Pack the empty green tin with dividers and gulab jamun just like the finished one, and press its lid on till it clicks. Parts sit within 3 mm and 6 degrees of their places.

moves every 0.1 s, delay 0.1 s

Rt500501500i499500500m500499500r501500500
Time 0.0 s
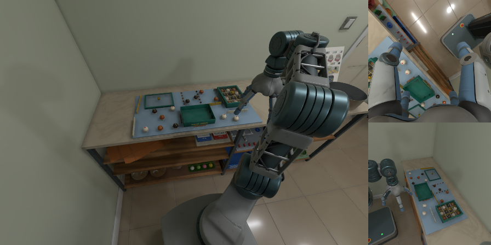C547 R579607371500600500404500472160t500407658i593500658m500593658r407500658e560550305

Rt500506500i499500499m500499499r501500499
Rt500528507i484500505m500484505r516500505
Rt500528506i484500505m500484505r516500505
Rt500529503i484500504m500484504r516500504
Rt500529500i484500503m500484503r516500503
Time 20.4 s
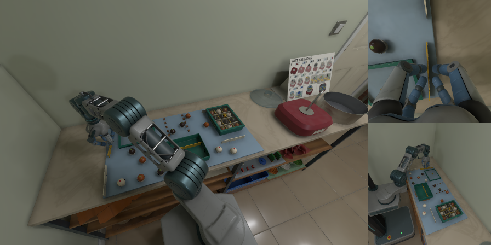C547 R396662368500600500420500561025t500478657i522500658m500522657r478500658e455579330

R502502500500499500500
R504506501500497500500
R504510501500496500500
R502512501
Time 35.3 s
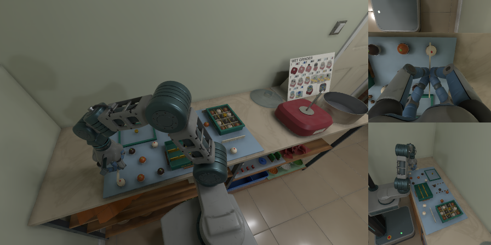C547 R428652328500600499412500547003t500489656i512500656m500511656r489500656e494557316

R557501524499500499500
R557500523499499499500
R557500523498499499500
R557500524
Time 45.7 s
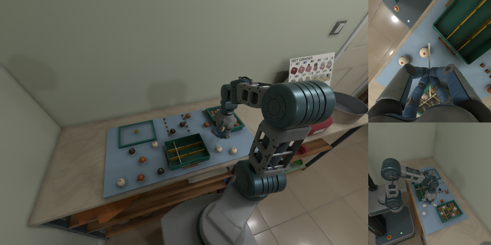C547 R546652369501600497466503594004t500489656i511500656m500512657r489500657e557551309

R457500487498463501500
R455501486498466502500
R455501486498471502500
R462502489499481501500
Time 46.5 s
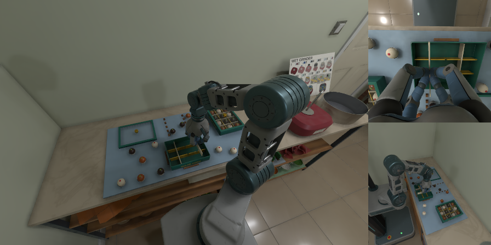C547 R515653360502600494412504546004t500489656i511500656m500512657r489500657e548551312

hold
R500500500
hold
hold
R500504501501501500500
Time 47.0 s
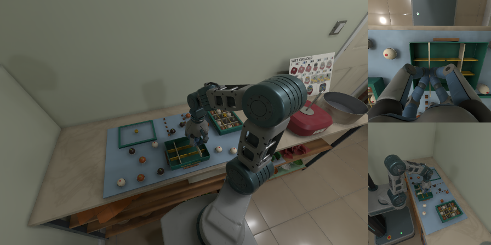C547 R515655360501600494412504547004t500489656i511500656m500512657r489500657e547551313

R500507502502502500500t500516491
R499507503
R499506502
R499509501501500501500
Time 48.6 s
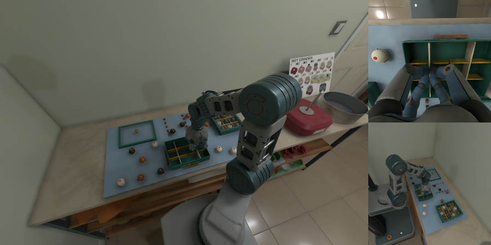C547 R515664360500600501413499548004t500489656i511500656m500512657r489500657e546551314

R500505500
R500505500
R500504500m499473482
R500503500
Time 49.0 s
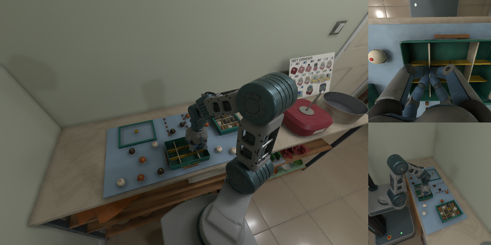C547 R515666360500600501413499548004t500489656i511500656m500512657r489500657e545552316

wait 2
Ri474499482m499473482
Ri474499482m499473482r528499480
Rt500512493i480499487m499479487r522499486
Rt500504498i493500496m500493496r508500496
Rt500499500i501500500m500501500r499500500
Rt500497500i503500500m500503500r497500500
Rt500496500i504500500m500504500r496500500
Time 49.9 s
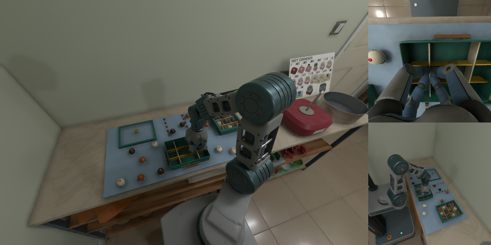C547 R515667360500600501413499548007t500487657i513500657m500513657r488500658e545552316

hold
R500500500t500497500m500503500
Rt500499500m500503500
R500499500m500503500r498500499
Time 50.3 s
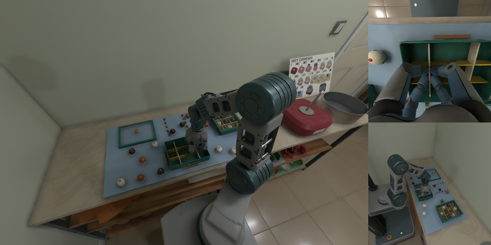C547 R515666360500600501413499548013t500483657i516500657m500515656r485500658e545552316

R500492500t500501500m500503501r499500500
R501482501500501500500m500503501
R506471506500505500500t500499500i501500500m500501501r498500500
R513465515500511500500i502500500e516499489
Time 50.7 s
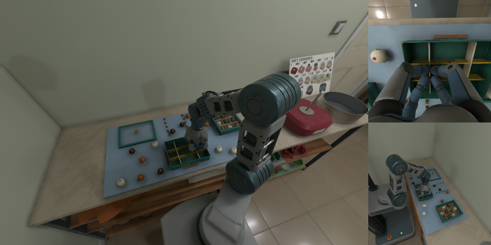C547 R515664360499600501413499549015t500483657i517500657m500518657r483500657e546551314

R524472528499522500500t500498500r498500500
R535484539499531500500t500498501
R538495544499536500500
R538499542500539500500
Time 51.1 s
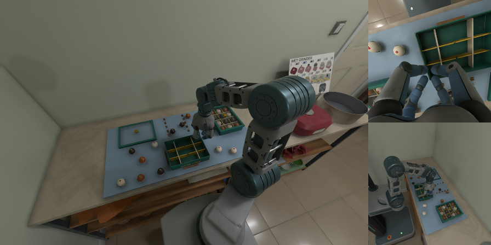C547 R524651371499600501431499573018t500482657i518500657m500519657r482500657e551551313

R537500541500540500500m500501500
R536500540500539500500
R536501541500539500500
R537500542501539500500
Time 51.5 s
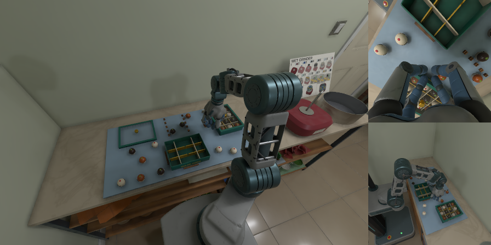C547 R541651389499600500483500598019t500481658i519500657m500519657r481500657e552555325

R537500543501535499500
R536501540500530499500
R529502533500521500500
R522502525501513500500
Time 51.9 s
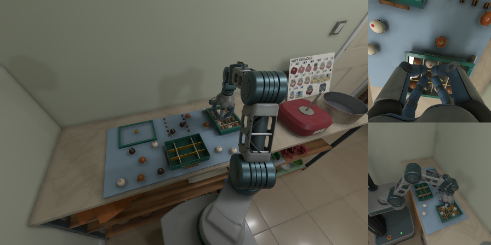C547 R557651407500600499535501594020t500481658i519500657m500519657r481500657e555561339

R514501516
R508502510501501499500
hold
hold
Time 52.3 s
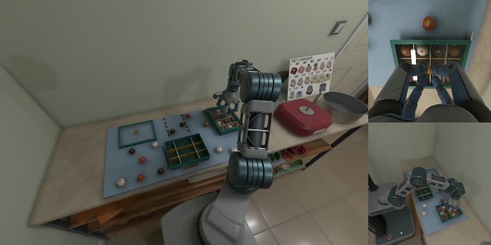C547 R564652415499600500546500589020t500481658i519500657m500520657r481500657e557565346

R500499500
hold
Rt500494500i507500500m500506500r493500500
Rt500492500i509500500m500508500r491500500
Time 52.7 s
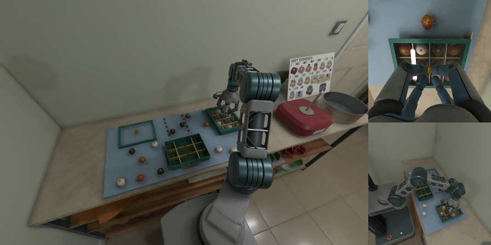C547 R564652415500600500545500589020t500480658i519500657m500520657r481500657e557566346

hold
hold
hold
hold
R500505500
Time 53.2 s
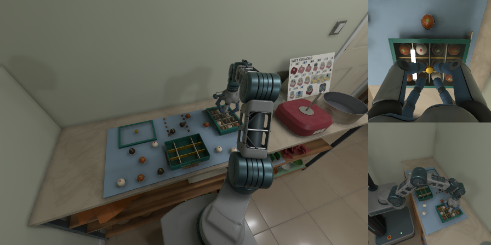C547 R564652415500600500545500589035t500473658i527500657m500527657r473500657e557566346

R500510500500501500500
R500513500
R500513500
R500511500
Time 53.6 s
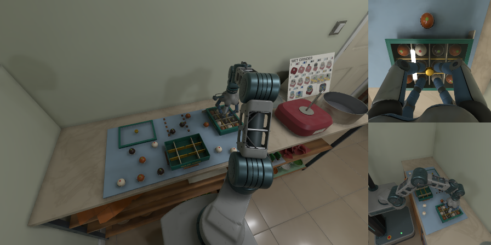C547 R564655415500600500546500589036t500473658i527500657m500527657r473500657e557566347

R500507500
hold
hold
hold
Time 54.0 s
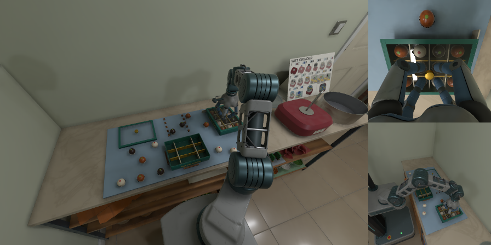C547 R564659415500600500546500589036t500473658i527500657m500527657r473500657e557567348

Rt500505500i496500500m500495500r505500500
hold
Rt500505500i496500500m500495500
Rt500505500i496500500m500495500r505500500
Rt500505500i496500500m500495500r505500500
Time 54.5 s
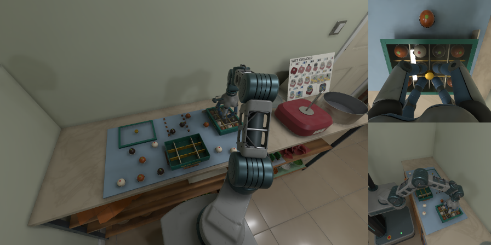C547 R564659415500600500546500589025t500478658i523500657m500522657r477500657e557567348

Rt500505500i496500500m500495500r505500500
Rt500500499i496500500m500495500r505500500
Rt500499499i496500500m500499500r501500500
Rt500502499i500500499m500498499r501500499
Rt500509497i492500496m500491495r509500495
Rt500513495i486500493m500484492r517500492
Ri485500493m500483492r517500492
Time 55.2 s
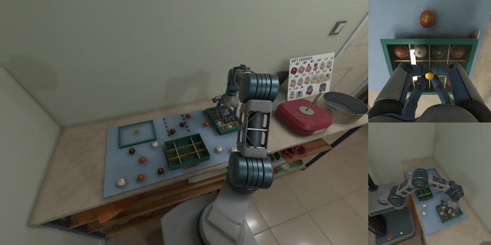C547 R564659415500600500546500589016t500482657i518500657m500517657r483500657e557567348

R501500499m500484492
R502500497e505500496
R505500493r515500492
R508500488t500512494i484500491m500482490r517500490
R510500485t500514493i481500489m500479488r519500489
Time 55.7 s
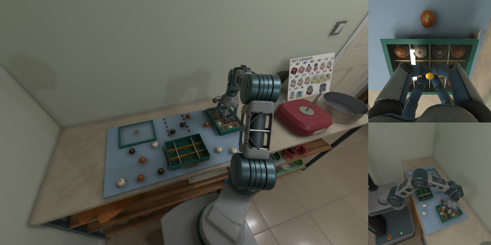C547 R565659414500600501546499589016t500483657i518500657m500517657r483500657e559567347

R510500485t500515492i479500488m500477487r521500488
R509500487
R507500489
R504500492
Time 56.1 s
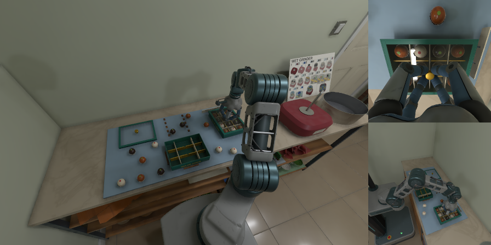C547 R568659410500600501546499589015t500483657i518500656m500517657r483500657e561565343

hold
R502500497
hold
hold
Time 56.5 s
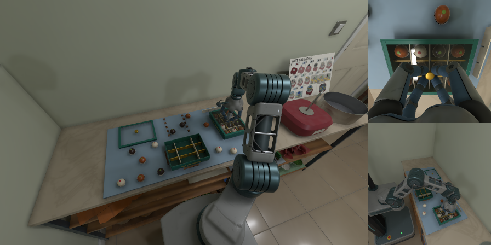C547 R569659407500600501546499589015t500483657i518500656m500517657r483500657e561564342

Rt500507497i489500495m500488494r511500495
Rt500501500i501500500m500501500r501500500
Rt500498500i502500500m500502500r498500500
Rt500497500i503500500m500503500r497500500
Rr498500499
hold
Ri499500500
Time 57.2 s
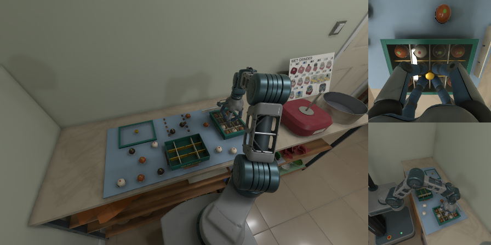C547 R569659407500600500546500589022t500479657i521500657m500520658r480500657e561564342

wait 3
R500499500
R500498500
R500495500
R500490500m500501500
R497486505t500499500i501500500r499500501
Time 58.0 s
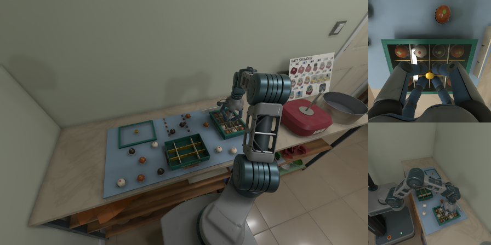C547 R569658407500600500546500589022t500479657i520500657m500521658r480500657e561564341

R491484514r498500501
R483488527500499500500
R476494538i501500501
R472499545500499500500
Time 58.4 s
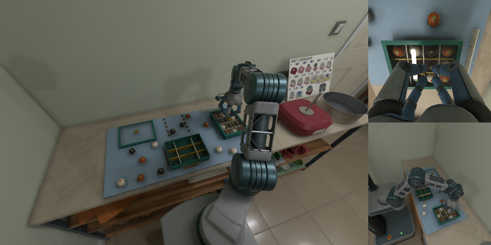C547 R565652413500600501546500589024t500478657i521500657m500522658r479500657e559565345

R471502547500499500500
R473506543500499500500
R477513538
R483517528501499499500
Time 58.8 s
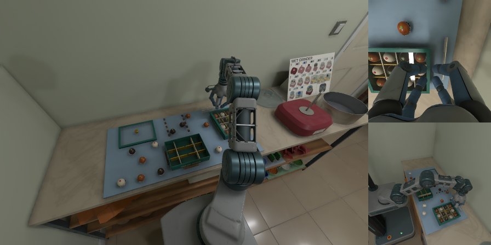C547 R554653432499600499545501590024t500478657i522500658m500522658r478500658e550578361

R489518518
R495515509
R499512504
R499507502
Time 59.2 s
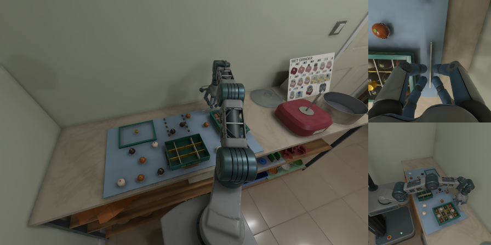C547 R549660441500600500544500590024t500478657i522500658m500522658r478500658e545589369

hold
hold
hold
hold
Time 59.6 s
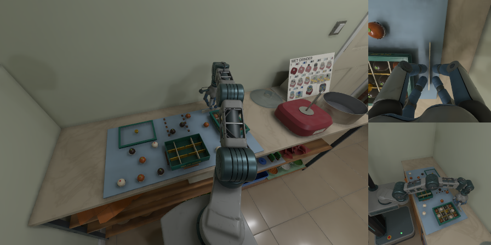C547 R548662441500600500544500590024t500478657i522500658m500522658r478500658e545589370

R501504500500501501500
R502508501500502501500
R503512501
R500512500
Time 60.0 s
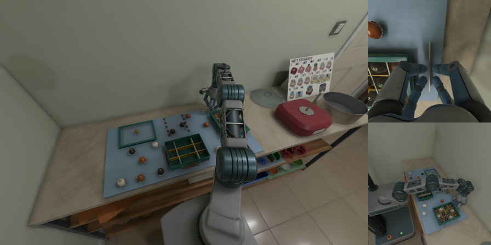C547 R549664442499600500545500589024t500478657i522500658m500522658r478500658e546590370

R500509499
R500506500
hold
hold
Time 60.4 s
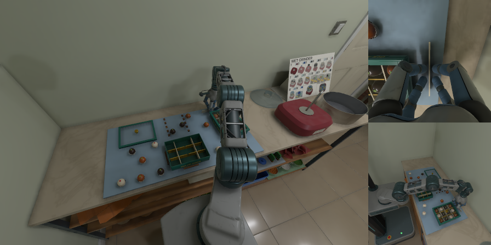C547 R549668442499600500545500589024t500478657i522500658m500522658r478500658e546591370

hold
Rt500505500i494500500m500495500r505500500
hold
Rt500505500i494500500m500495500r505500500
Rt500505500i494500500m500494500r505500500
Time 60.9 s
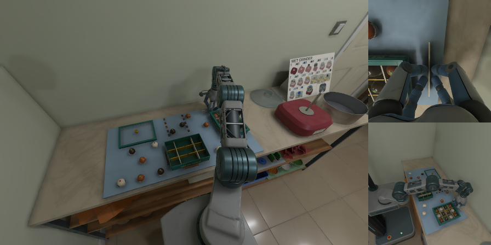C547 R549668442499600500545500589018t500482658i518500658m500518658r481500658e546591370

Rt500505500i494500500m500495500r505500500
Rt500505500i494500500m500494500r505500500
Rt500501499i497500499m500498499r502500499
Rt500508495i487500492m500488493r512500493
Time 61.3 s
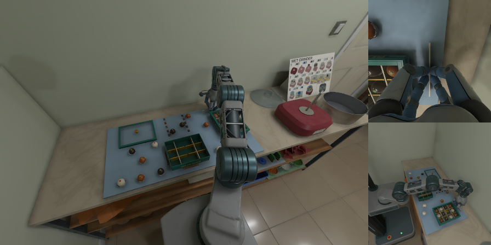C547 R549668442499600500545500589008t500486658i513500659m500514658r486500658e546591370

Rt500515490i476500484m500477485r523500485
Rt500519488i470500479m500471480r528500480
R500499500i472500480m500473481r527500482
R500492500t500517490
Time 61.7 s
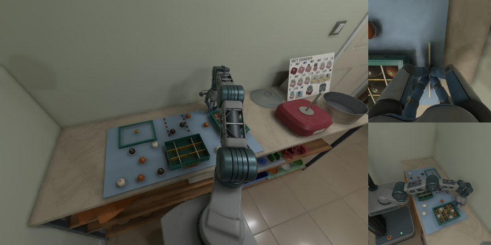C547 R549668442499600500545500589004t500488656i511500657m500511657r488500656e546591370

R499483498500498500500r526500483
R495473491500493499500m500474482e500484490
R490466482499488499500
R483470468499483500500
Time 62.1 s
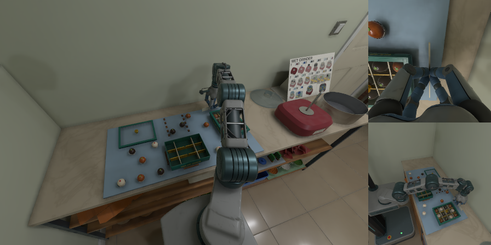C547 R548663441500600500543500590003t500489656i511500657m500511656r489500656e546588368

R477481456499478500500
R474491449499474500500
R473497448498471500500
R472500448498469501500
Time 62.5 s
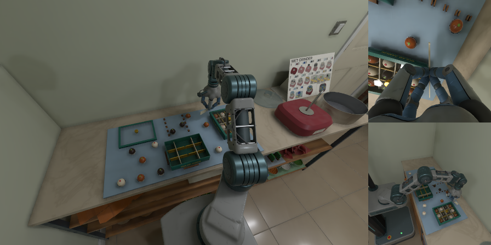C547 R539652423501600500511500599003t500489656i511500657m500511656r489500656e545571354

R472500448498469501500
R472499448497468501500
R472500449497468500500
R472500449498469501500
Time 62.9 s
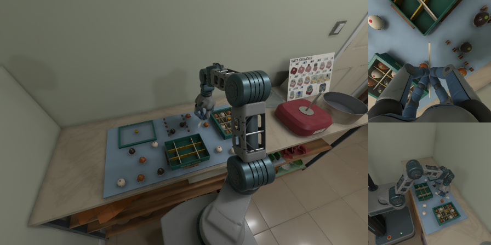C547 R527652401501600498465502594003t500489656i511500657m500511656r489500656e544560338

R472500448498470501500
R472500448497472501500
R472500449497474501500
R474500452498478501500
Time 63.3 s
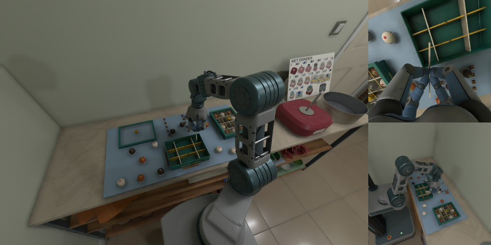C547 R515652378501600496428503569003t500489656i511500657m500511656r489500656e544554324

R476501456498483501500
R481502465498490501500
R486503475499495500500
R492506486
